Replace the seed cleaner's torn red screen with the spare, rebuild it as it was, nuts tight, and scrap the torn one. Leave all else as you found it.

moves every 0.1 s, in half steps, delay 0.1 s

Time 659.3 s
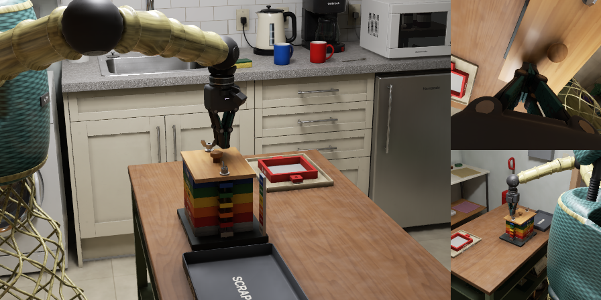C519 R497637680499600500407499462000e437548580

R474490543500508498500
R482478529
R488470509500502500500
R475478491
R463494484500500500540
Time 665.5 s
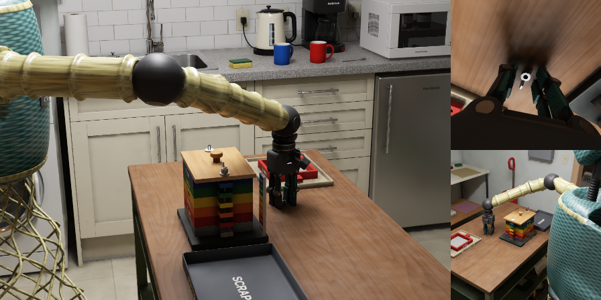C519 R538687698500600500413500450036e462583618

R500424498500502500500
R496398494500504500500
R491376486500506500500
R485374479500510500500
R476376463500516500500
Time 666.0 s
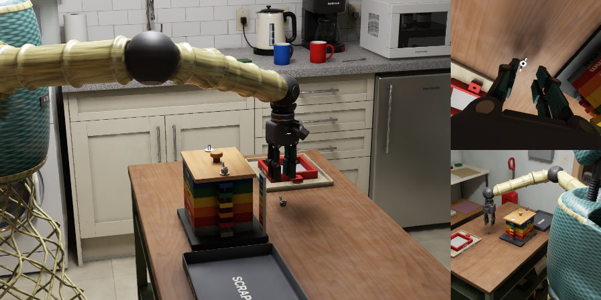C519 R536659696501600500411501455036e458567611

R465384448500522502503
R452400429500532502500
R441420415500538502500
R435444403500542502500
R430462396500546502500
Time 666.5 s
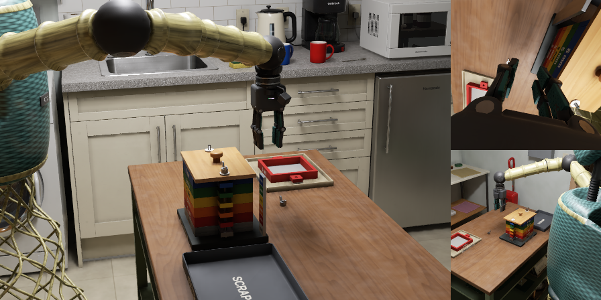C519 R523635676501600500402501483039e444549590

R428476392498548502500
R426482390498550502503
R426488392500550502500e415492405
R428494398500546502500e415500410
R441502417500536502500e430502434
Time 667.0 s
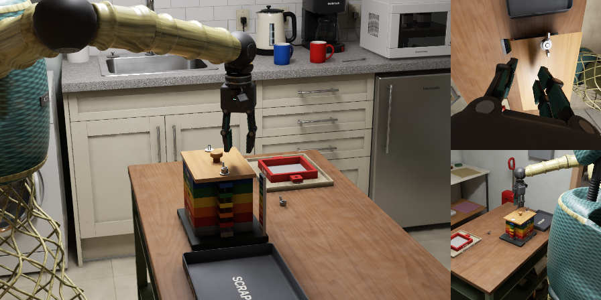C519 R503630647501600501404501527042e421545564

R459508442498526502500e451506455
R480512471498514502500e477506477
R493512490
R500508500
hold
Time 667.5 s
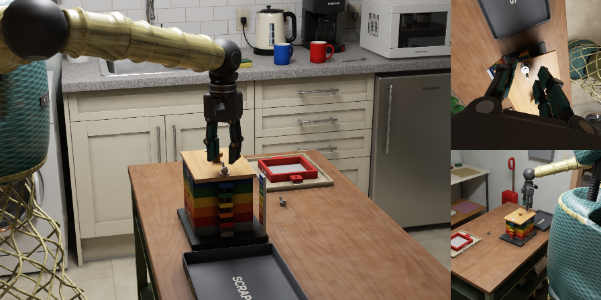C519 R498633639500600500408500538042e414546558

R500500502500502500500
hold
hold
hold
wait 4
R500498502500482500500
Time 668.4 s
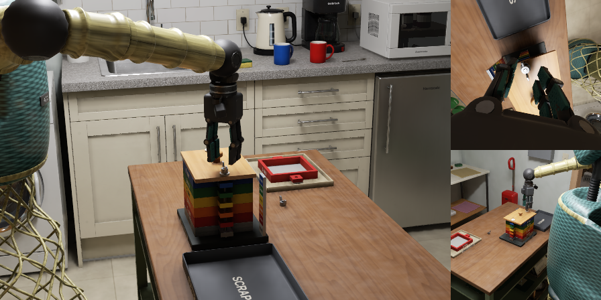C519 R498633639500600500408500539042e415546558

R500500502500460500494
R500504500500432500500
R500510500500416500494
R500522500500434500500
R500534500500464500500
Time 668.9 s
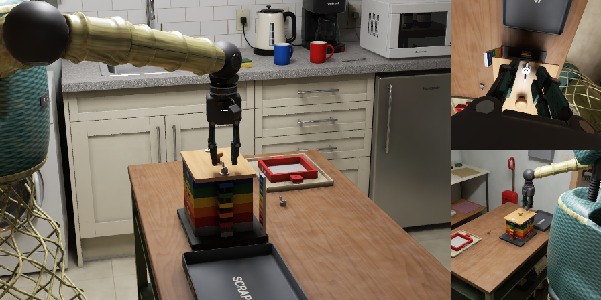C519 R498635639500600500401500484035e415549557

R500530500500486500500
R500518502500496500466
hold
hold
hold
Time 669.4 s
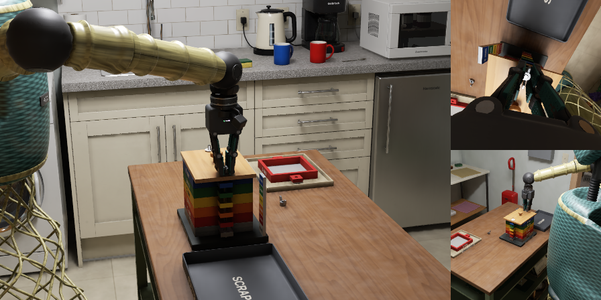C519 R498640639500600500402500478012e416551557

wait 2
R500498502500458500500
R500498502500416500500e500518494
R500498502502398500500
R500498502502396500500
R500498502500396500500
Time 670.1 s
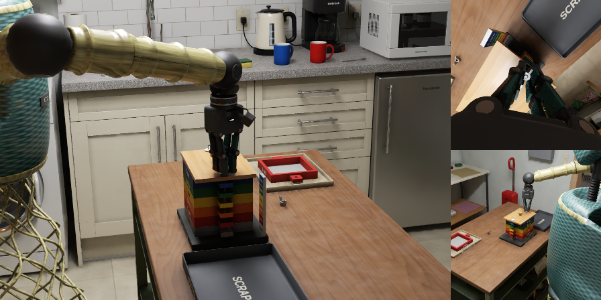C519 R498640639500600500431500428012e416554556

R500498502500398500500
R500498502500418502500
R500500502500458500500
hold
hold
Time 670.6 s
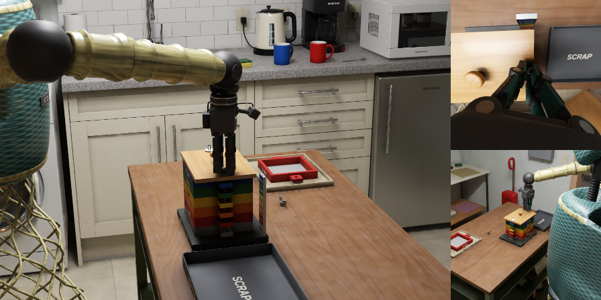C519 R498640639500600500490500400012e416556555

R500500502500500500519
hold
hold
hold
R500496500
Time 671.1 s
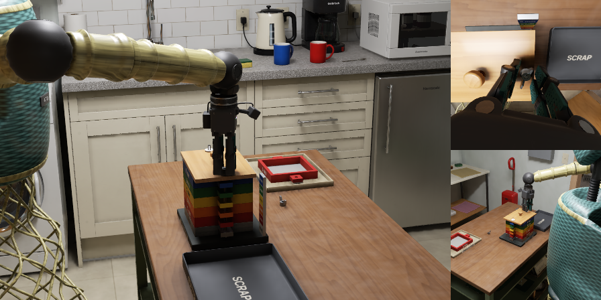C519 R498640639500600500490500400031e416556555

R500474502
R500454504e494488498
R501462526
R505486548
R504498542
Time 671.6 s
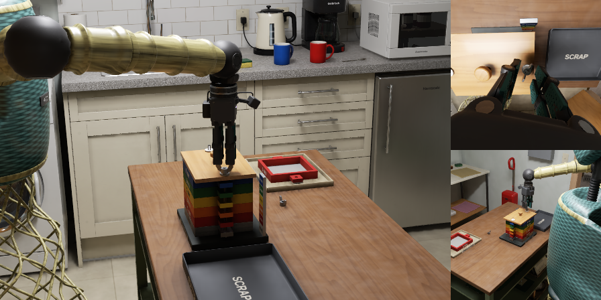C519 R498633643500600500490500400031e418553558

hold
hold
R498500498502500500470
hold
hold
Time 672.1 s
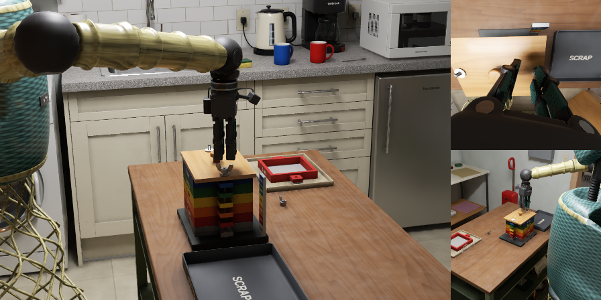C519 R499633646500600500490500400019e419553559

hold
R496500500
R478516501
R458532504
R452526497500504500500
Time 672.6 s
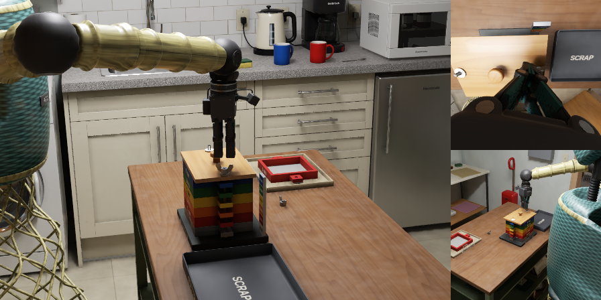C519 R496636647500600500490500400000e418554557

R459508484500508500500
R472498461500508500500
R485498441500508502500
R503498442500510502500
R524498457500510500500
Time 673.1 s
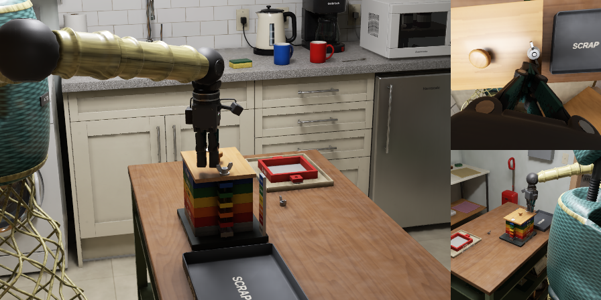C519 R488638637500600501484501401000e408556550

R561500473498510500500
R591500481498510500500e542506528
R584500493498510500500
R554502507500510500500
R532498536500508498500
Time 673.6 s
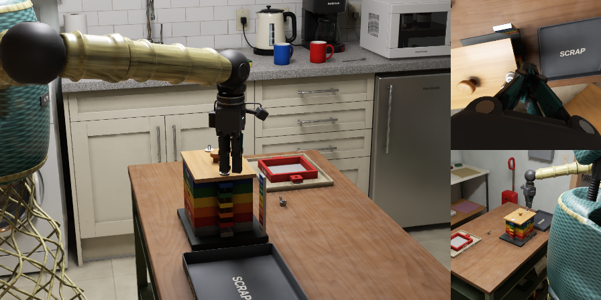C519 R505638631499600500475500403000e416556555

R521496563498508498500
R505498564498510498500
R483500549500510498500
R442498535502510500500
R412498533502508500500
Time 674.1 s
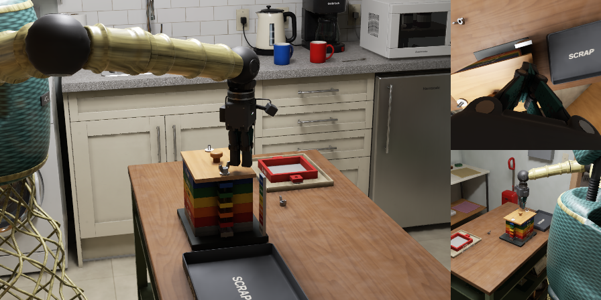C519 R506638644500600500466500406000e422554561

R419498522500508500500
R444498503500510500500
R462498472500510502500
R469500444500510502500e452514459
R487500441500510502500
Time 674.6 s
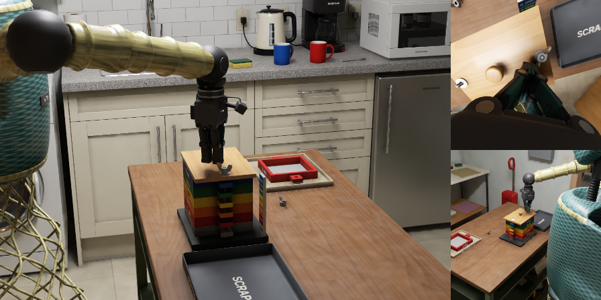C519 R489637644500600500458500409000e412553553

R509500453500510500500
R550498459500508500500
R580500458500508500500
R576500468498510500500
R556502491498510500500
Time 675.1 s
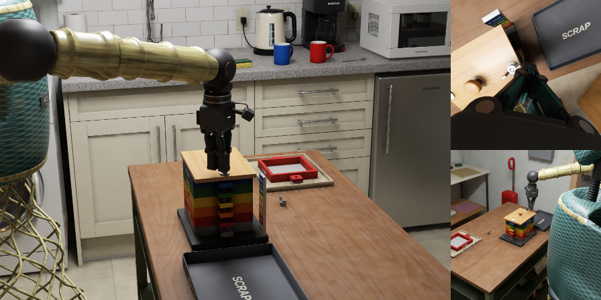C519 R499637631500600501451501413000e412555553

R542498528500508500500
R537496554500508498500
R521498559498510498500
R497500550498510498500
R457500550500510498500
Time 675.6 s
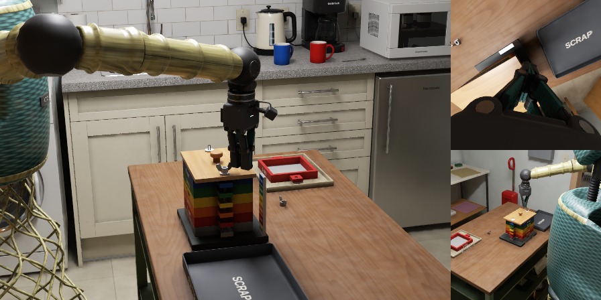C519 R508637640500600500443499418000e422553561

R427498556502510500500e492494494
R428496544500508500500e487496489
R447496517500508500500
R455498482502510502500
R453500454502510502500
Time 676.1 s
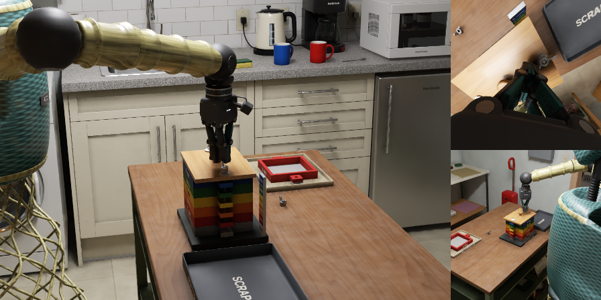C519 R493637649501600500436500423000e417551557

R469500448500510500500
R497500452500510500500
R537500446500508502500
R565500436498508502500
R565500448498510500500
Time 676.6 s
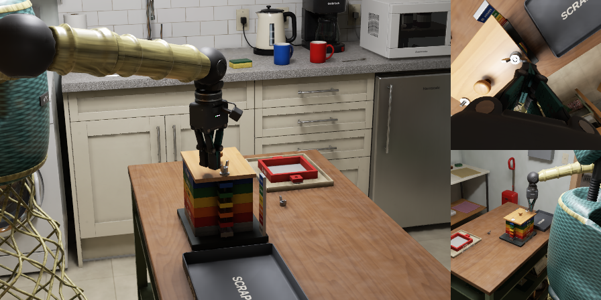C519 R493637634500600501430500429000e410553551

R551500477500510500500
R547498513500510498500
R550498541498510498500
R537498550498508498500
R511500549500508500500
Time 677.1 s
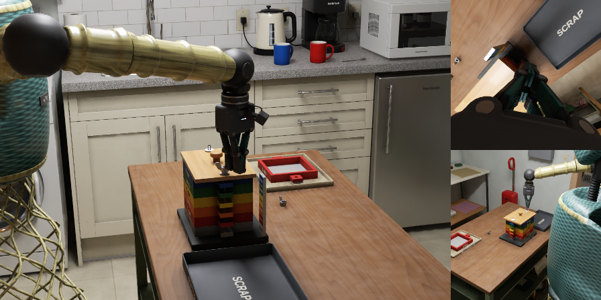C519 R507637634500600500424500436000e419552559

R471498560500510500500
R444496573500510498500e509490512
R441496563500508498500
R452498533500510500500
R452500495500510502500
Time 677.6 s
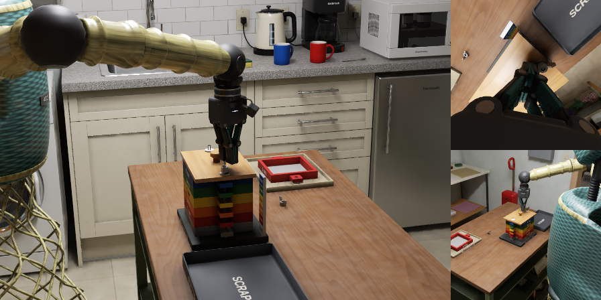C519 R498637650501600499419500442000e421550561

R444502467502510502500
R458500458502508500500
R484498455500508500500
R519500439500510502500
R544500420500510502500
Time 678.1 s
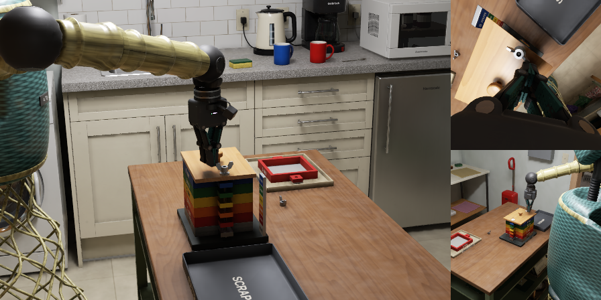C519 R489637641501600500414501449000e411551553

R546500431498510500500
R540500464498510500500
R550500501498510500500
R562498527498508500500
R548498539500508500500
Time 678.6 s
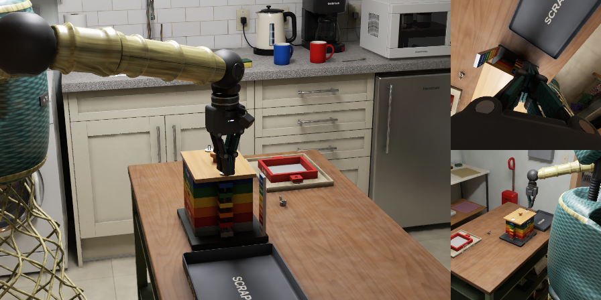C519 R502637630500600500410500457000e415551556

R522500541500510498500e529502524
R492496542500510498500e515500513
R474492543500508498500e507490510
R480480533500506500500
R489470513
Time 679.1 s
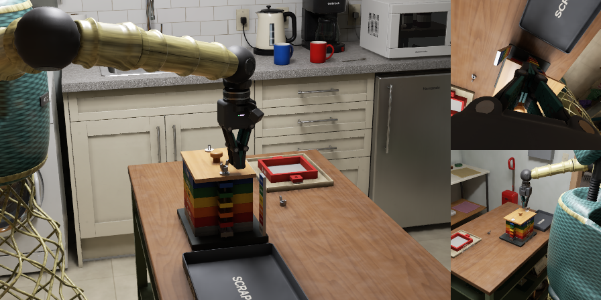C519 R504636640500600500406500465000e419549560

R480476495
R463490484500500500540
R469498488
hold
hold
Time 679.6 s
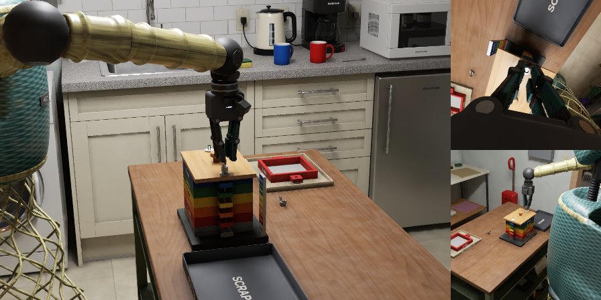C519 R498632639500600500406500466038e415548557

hold
hold
hold
hold
hold
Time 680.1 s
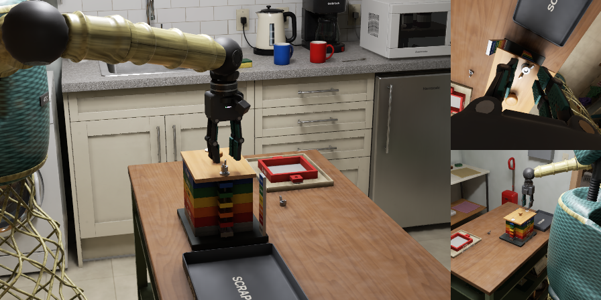C519 R498632639500600500406500466040e415548557

R500500500500508500500
R498500500500522500494
R498504500500544500500
R500512502500558500500
R500524502500540500500
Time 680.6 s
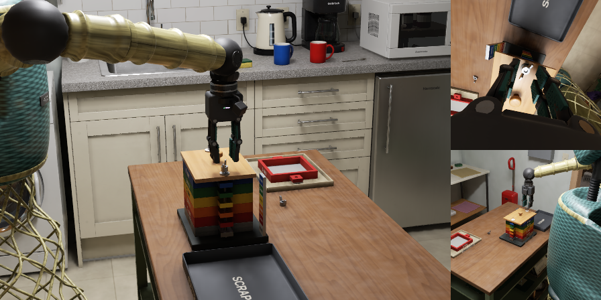C519 R498633639500600500401500489034e415547558

R500532500500516500500
R500526500
R500514502500500500466
R498504502
R498500502
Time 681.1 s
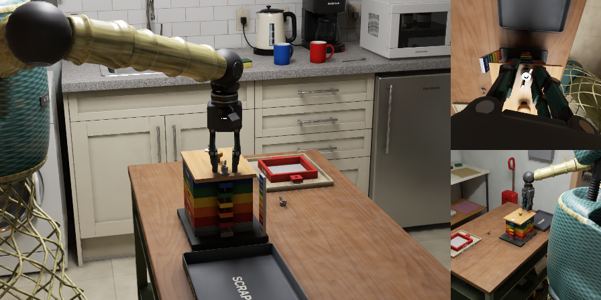C519 R498639639499600500400499502022e416548558

hold
R500498502500492498500
R500496502500456500500
R500494502500416500500e500518494
R500492502500398500500
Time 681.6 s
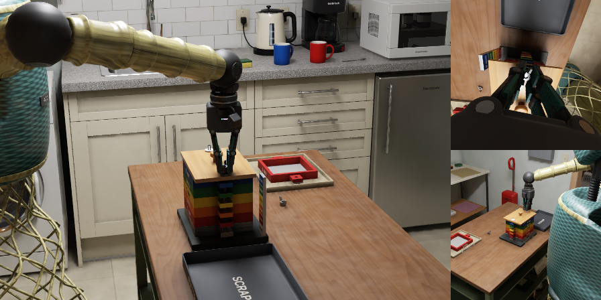C519 R498639639500600500402500479012e416550557

R500490502502398500500
R500492502500430500500
R500498500500472500500
hold
hold
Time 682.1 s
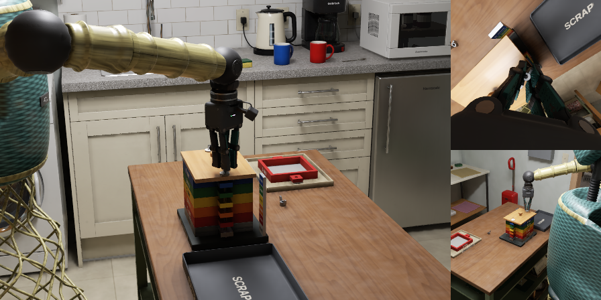C519 R498637639500600500432500427012e416552556

R500484502
R502468504
R513468513500502500500
R527482527500506500500
R553500549498510500500
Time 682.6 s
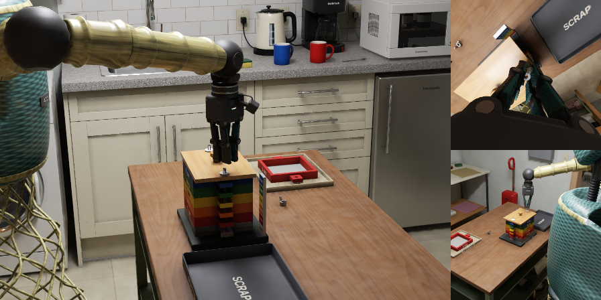C519 R500632641500600500431500428012e418550559

R576512570498514500500
R591516583500518498500
R595520589500518498500
R593530587500518498500
R591546581500518498500
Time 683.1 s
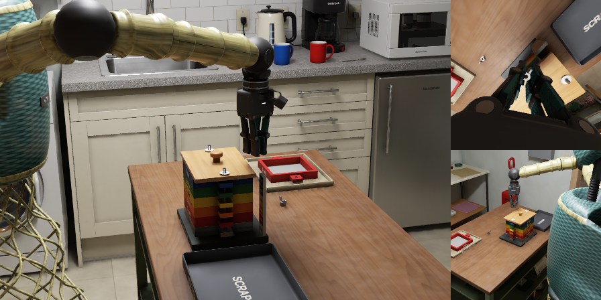C519 R522636661499600500421499439012e440551583

R580570572500516498500
R565592561500514496500
R549612545502510496500
R536622532502506498500
R523628519500504498500
